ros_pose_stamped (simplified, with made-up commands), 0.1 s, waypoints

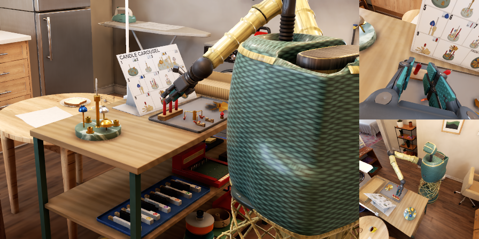R 732 -91 117, 73 16 -67, 21 -98 0, 32. Base. Camera -852 1111 708, 74 -59 -33, -62 -79 2
pose: {position: {x: 0.7316, y: -0.0908, z: 0.1173}, orientation: {x: -0.909, y: -0.098, z: -0.404, w: 0.043}}
gripper: {position: 0.0322}
base: {forward: 0.0000, left: 0.0000, turn_left: 0.000}

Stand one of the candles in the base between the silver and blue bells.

pose: {position: {x: 0.7471, y: -0.0878, z: 0.1030}, orientation: {x: -0.909, y: -0.093, z: -0.404, w: 0.040}}
